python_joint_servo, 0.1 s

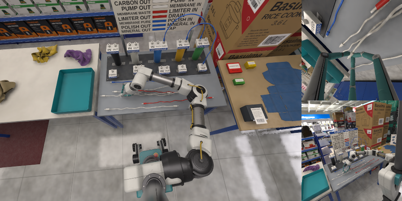R joints 83 25 -77 92 -100 64 53, 590 144 830, 18 51 -84, -96 -11 -27, 5, tips 0 -12 198, 3 7 196, -3 7 196. Torso joints 239. Base. Camera 159 -14 1736, 35 -6 -93, -16 -99 0
arm.servo_j([1.449, 0.438, -1.344, 1.608, -1.747, 1.118, 0.927])
arm.gripper.move(0.005)
arm.move_thumb(0.000, -0.012, 0.198)
arm.move_index(0.003, 0.007, 0.196)
arm.move_middle(-0.003, 0.007, 0.196)
torso.move(0.239)
base.move(0.000, 0.000, 0.000)

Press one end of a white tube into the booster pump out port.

arm.servo_j([1.535, 0.448, -1.377, 1.650, -1.839, 1.171, 0.875])
arm.gripper.move(0.055)
arm.move_thumb(0.000, 0.025, 0.180)
arm.move_index(-0.031, -0.020, 0.172)
arm.move_middle(0.033, -0.019, 0.171)
